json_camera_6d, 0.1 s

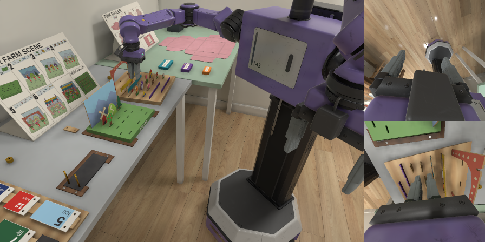R -210 -204 1093, -1 81 59, -96 -16 21, 16. L 224 67 396, 0 80 59, -55 -50 67, 94. Base. Camera 595, 0 -81 -59
{"right": {"position": [-0.210, -0.204, 1.093], "rotation": [-0.268, 0.562, -0.782, -0.963, -0.164, 0.212], "gripper": 0.016}, "left": {"position": [0.224, 0.067, 0.396], "rotation": [-0.838, 0.323, -0.441, -0.546, -0.499, 0.673], "gripper": 0.094}, "base": [0.000, 0.000, 0.000]}

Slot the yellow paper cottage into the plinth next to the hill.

{"right": {"position": [-0.190, -0.242, 1.156], "rotation": [-0.251, 0.574, -0.779, -0.968, -0.149, 0.202], "gripper": 0.016}, "left": {"position": [0.224, 0.068, 0.396], "rotation": [-0.838, 0.322, -0.441, -0.546, -0.497, 0.674], "gripper": 0.094}, "base": [0.000, 0.000, 0.000]}
